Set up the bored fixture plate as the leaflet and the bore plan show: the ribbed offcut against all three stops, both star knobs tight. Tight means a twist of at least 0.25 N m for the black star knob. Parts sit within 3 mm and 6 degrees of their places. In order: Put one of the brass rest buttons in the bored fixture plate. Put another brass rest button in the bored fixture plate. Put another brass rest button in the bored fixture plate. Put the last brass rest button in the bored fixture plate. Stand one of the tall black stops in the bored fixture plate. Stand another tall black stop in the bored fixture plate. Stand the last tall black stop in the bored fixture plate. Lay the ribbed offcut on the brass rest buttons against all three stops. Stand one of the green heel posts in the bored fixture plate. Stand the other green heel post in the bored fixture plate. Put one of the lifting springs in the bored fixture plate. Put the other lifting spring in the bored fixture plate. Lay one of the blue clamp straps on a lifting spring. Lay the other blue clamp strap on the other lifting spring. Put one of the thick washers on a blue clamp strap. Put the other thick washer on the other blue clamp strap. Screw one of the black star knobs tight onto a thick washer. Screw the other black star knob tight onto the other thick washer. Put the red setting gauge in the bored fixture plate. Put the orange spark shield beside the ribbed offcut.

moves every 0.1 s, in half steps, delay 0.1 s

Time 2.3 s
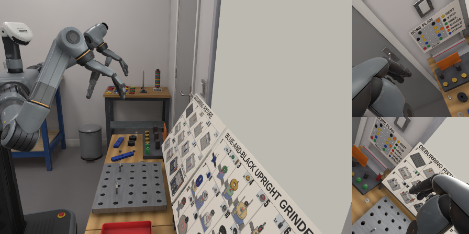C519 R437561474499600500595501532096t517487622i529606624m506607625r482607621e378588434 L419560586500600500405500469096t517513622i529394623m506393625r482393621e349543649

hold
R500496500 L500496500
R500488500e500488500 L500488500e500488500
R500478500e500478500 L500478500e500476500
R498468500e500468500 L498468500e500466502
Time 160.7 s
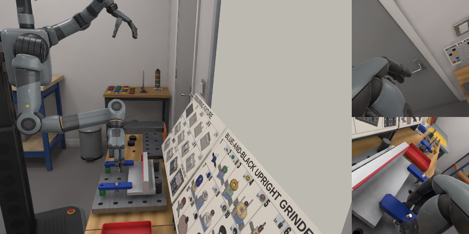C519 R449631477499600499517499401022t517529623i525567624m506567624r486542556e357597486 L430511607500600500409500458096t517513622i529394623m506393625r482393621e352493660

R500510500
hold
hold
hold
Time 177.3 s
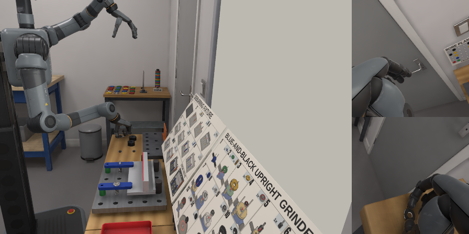C519 R429650584500600500571500570009t517528607i525562609m506544575r487540567e367597488 L430510607500600500409500458096t517513622i529394623m506393625r482393621e352493660

Rt501504499i500497499
Ri500496499m500500497r500500497
Rm500500497r500500497
Rt500503499m500500497
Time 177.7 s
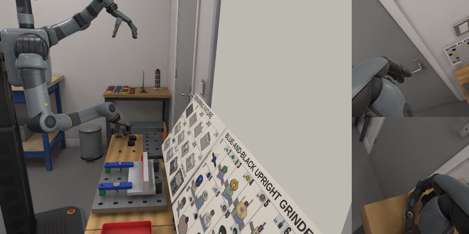C519 R429650583500600500571500570009t517528607i525562609m506544571r487540563e367597488 L430510607500600500409500458096t517513622i529394623m506393625r482393621e352493660

R500498500m500500497r500500497
R500486500
R501474498m500500497r500501498
R504464483
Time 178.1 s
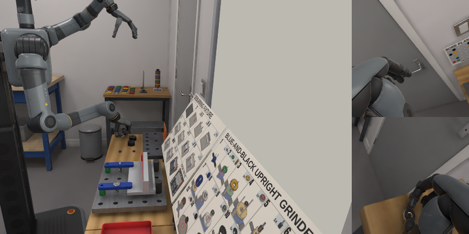C519 R429648583500600500571500570008t517528607i525562609m506544568r487540560e367597488 L430511607500600500409500458096t517513622i529394623m506393625r482393621e352493660

R507462463500504500500
R512468433500508500500t501503499m500500499r500501499
R518474407500510500500
R521478392500510500500
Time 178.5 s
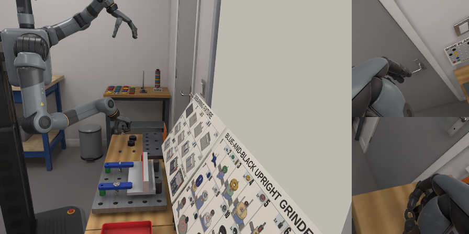C519 R431641573500600500574500567008t517528608i525562609m506544566r487542559e365595482 L430511607500600499409500458096t517513622i529394623m506393625r482393621e352493660

R523480385500512500500
R523480383500512500500
R523480383500512500500
R523480383498512500500
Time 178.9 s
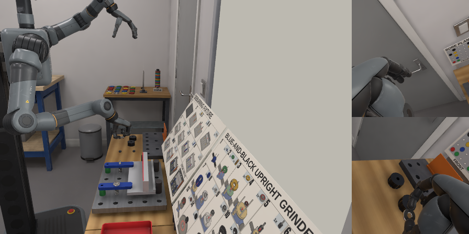C519 R436637548500600501580499561009t517528608i525562609m506544565r487542558e359589466 L430511607500600500409500458096t517513622i529394623m506393625r482393621e352493660

R523480383498512500500
R523480383500512500500
R523480383500512500500
R523480385498512500500
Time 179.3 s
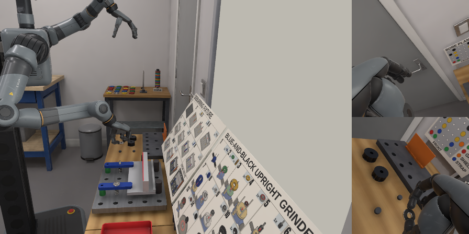C519 R441632519500600501585500552009t517528608i525562609m506544565r487542558e351575449 L430511607500600500409500458096t517513622i529394623m506393625r482393621e352493660

R523480385498512500500
R523480383500512500500
R523480383500512500500
R523484391498512500500
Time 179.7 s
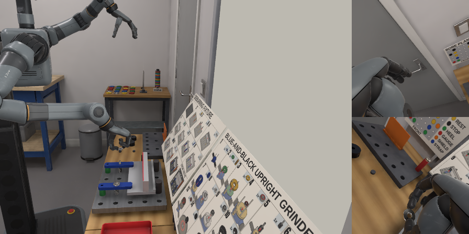C519 R445629497500600501589500545008t517528608i525562609m506544565r487542558e348566442 L430511607500600500409500458096t517513622i529394623m506393625r482393621e352493660

R520490405498512499500
R515502428
R509514452500504500500
R504512476
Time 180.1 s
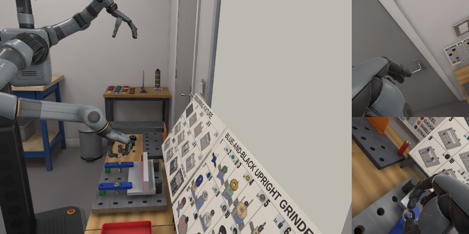C519 R449628478500600500592500539008t517528608i525562609m506544565r487542558e346557437 L430510607500600500409500458096t517513622i529394623m506393625r482393621e352493660

R501504494498502500500
hold
hold
hold
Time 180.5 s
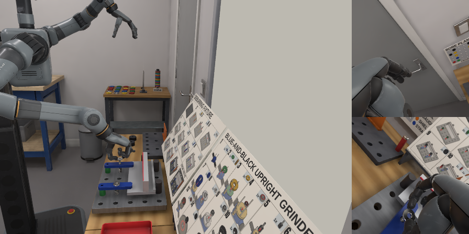C519 R449629477500600500592500538008t517528608i525562609m506544565r487542558e346557437 L430511607500600500409500458096t517513622i529394623m506393625r482393621e352493660

R500504500
R499510502502500501500
R499512502
R500510500
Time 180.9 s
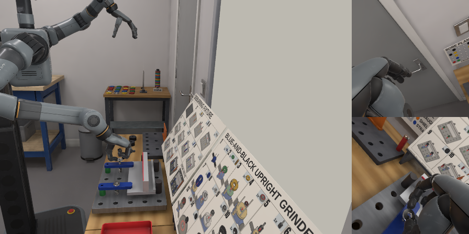C519 R449631477499600501592501538008t517528608i525562609m506544565r487542558e346558437 L430511607500600500409500458096t517513622i529394623m506393625r482393621e352493660

R500510498
R498512500
R498516500
R500514500
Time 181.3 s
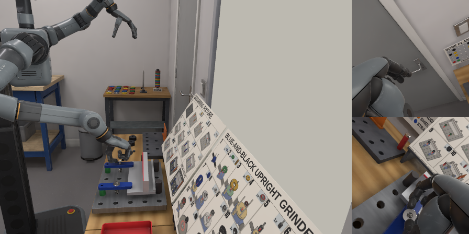C519 R449632477499600501592500538008t517528607i525562609m506544565r487542558e346558437 L430510607500600500409500458096t517513622i529394623m506393625r482393621e352493660

R502500500
R502498500
hold
hold
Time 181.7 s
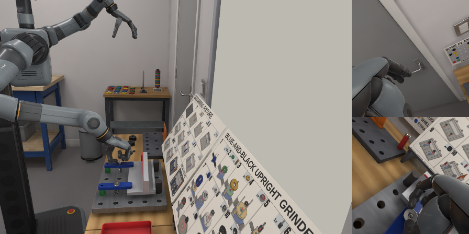C519 R449633477499600501592501538008t517528608i525561609m506544565r487542558e346558437 L430511607500600500409500458096t517513622i529394623m506393625r482393621e352493660

hold
hold
Rt501502499i500498499
R500502500m500500501r500500501
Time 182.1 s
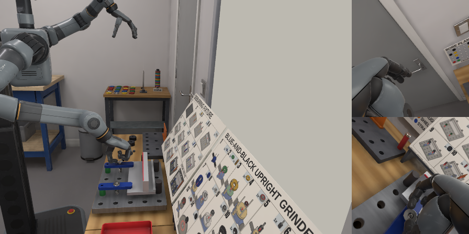C519 R449632477499600501592500538008t517528608i525561609m506544565r487542558e346558438 L430510607500600500409500458096t517513622i529394623m506393625r482393621e352493660

R500504500
R500506500m500500502
R500506500r500499501
hold
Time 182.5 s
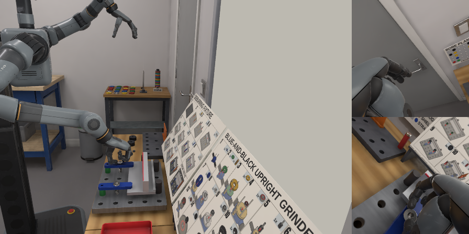C519 R449634477499600501592500538008t518528608i525561609m506544567r487542559e346559438 L430510607500600500409500458096t517513622i529394623m506393625r482393621e352493660

hold
Rt500502499
Rt500501500i500499500
R500498500t500499500i500501500
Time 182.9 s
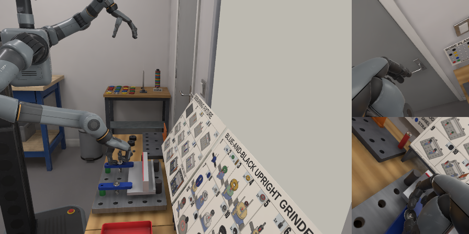C519 R449634477499600501592500538008t517528608i525561609m506544567r487541560e346559438 L430511607500600500409500458096t517513622i529394623m506393625r482393621e352493660

R500494500
R500486500t500498500i500502500
R500478500t500497500i500503500
R498476500t500495500i501507500m500500504r500500503
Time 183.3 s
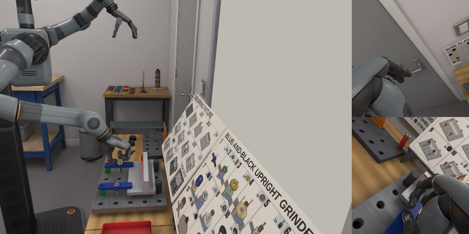C519 R449632477499600501592500538010t517527608i525563609m506544567r487541560e346558437 L430511607500600500409500458096t517513622i529394623m506393625r482393621e352493660

R498478500t500497500m500500505r500499505
R500486500m500500505r500499505
Rm500500504r500500504
hold
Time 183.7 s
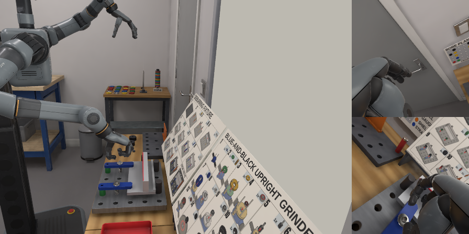C519 R449628477499600501592500538017t517523608i526569609m506544572r487540565e346556436 L430510607500600500409500458096t517513622i529394623m506393625r482393621e352493660

hold
Rm500500501r500500501
hold
R500498498
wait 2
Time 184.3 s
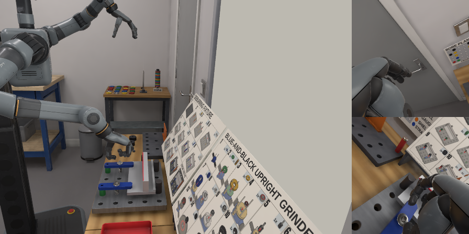C519 R449628477499600501592501538017t517523608i526569609m506544575r487540567e346556436 L430511607500600500409500458096t517513622i529394623m506393625r482393621e352493660

hold
Rt500500501i500502503m500500501
Rt500494507i501509510m500501511
Rt499482515i502522516m500515534
Rt500473514i502529512m500537546
Rt500472507i502523505m500558537
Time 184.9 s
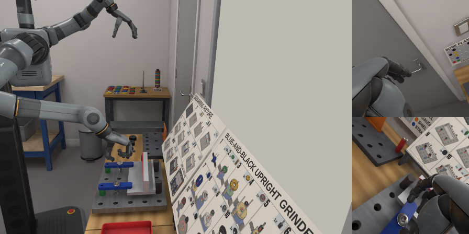C519 R449628477499600501592501538039t517512620i527586623m506549599r487540567e346556436 L430511607500600500409500458096t517513622i529394623m506393625r482393621e352493660

Rm500544516
Rt500491498i501506498m500527501
Rt500496499m500512499
hold
